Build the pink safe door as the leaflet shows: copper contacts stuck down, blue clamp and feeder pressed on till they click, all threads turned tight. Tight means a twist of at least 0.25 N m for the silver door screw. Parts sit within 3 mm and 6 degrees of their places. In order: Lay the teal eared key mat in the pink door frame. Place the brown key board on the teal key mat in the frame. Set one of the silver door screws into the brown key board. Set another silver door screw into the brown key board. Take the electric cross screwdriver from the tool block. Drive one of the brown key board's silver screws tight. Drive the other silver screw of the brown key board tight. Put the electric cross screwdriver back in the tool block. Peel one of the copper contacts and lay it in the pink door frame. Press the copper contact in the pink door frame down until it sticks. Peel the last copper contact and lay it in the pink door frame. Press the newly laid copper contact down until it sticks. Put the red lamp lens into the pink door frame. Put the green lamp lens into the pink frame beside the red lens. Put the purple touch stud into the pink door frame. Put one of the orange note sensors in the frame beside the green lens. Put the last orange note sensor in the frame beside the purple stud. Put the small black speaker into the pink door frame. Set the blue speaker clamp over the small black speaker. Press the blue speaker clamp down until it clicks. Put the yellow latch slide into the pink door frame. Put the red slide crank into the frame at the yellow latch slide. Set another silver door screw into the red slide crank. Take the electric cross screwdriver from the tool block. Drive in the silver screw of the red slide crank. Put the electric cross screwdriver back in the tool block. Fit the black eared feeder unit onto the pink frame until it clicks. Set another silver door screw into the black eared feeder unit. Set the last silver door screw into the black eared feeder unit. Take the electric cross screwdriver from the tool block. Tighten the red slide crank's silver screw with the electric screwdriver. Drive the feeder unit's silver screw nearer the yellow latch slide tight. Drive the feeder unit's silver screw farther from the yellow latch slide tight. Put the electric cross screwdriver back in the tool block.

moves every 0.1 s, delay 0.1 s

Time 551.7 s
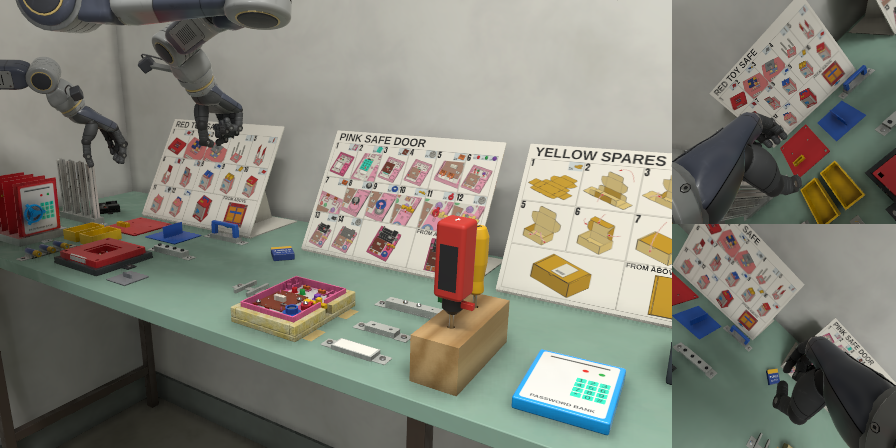C516 R440548549500600500542500591004t517533606i518561608m506543574r490540566l478539559e475481462 L358563611500600500429500429061t515491625i521414626m504415626r488416622l472414609e261512580

Lt500518499i502486499m502482500r501542463l507544481
Lt500515498i502488498m502484500r502530455l506542459
Lm501490499r502513462l507522456
Lr501502481l500503471
Ll500500491
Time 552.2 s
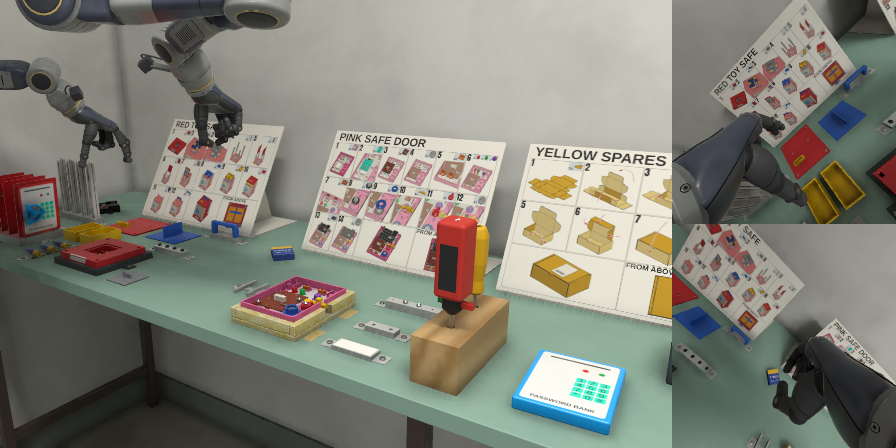C516 R440548549500600500542500591004t517533606i518561608m506543574r490540566l478539559e475481462 L358563611500600500429500429096t515512623i524394624m506394625r490459570l479462567e261512580

Lt500499500m500501500r500500498l500500498
L497499505500497500500i500501500m500501500r500500499l500500498
L493497513500492500500l500500499
L489496522500488500500l500499499
L486495528500484500500l500499499
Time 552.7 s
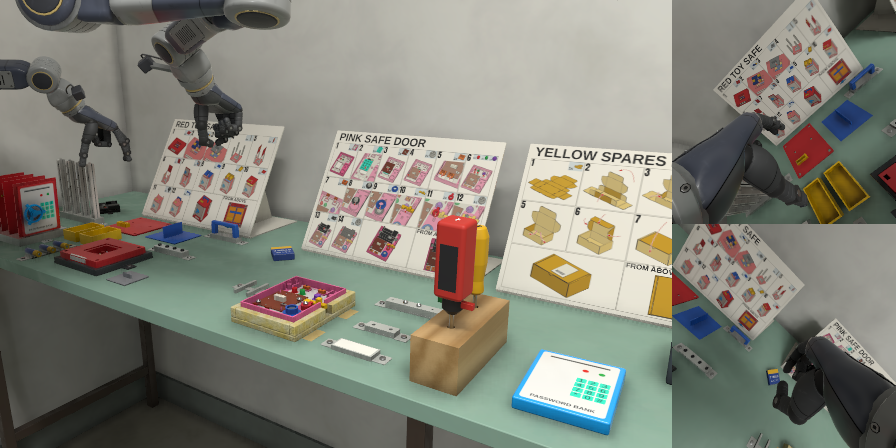C516 R440548549500600500542500591004t517533606i518561608m506543574r490540566l478539559e475481462 L356563615500600500435500424096t515511623i524396624m506395625r490460566l479462561e261513580

L485495531500482500500
L486494532500482500500
L486494532500483500500e506499508
L485495532501483500500e507498509
L485495532501482500500e508499510
